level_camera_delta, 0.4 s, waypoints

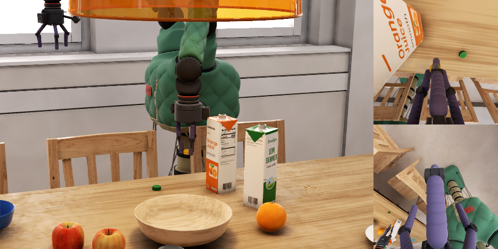R -507 278 2398, 0 100 0, -36 0 93, 102. L 9 517 1821, 0 100 -1, -57 0 -82, 26. Camera 1372, 0 23 97, 100 -1 0

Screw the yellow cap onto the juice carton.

R500500500500500500501 L519407519500448500474
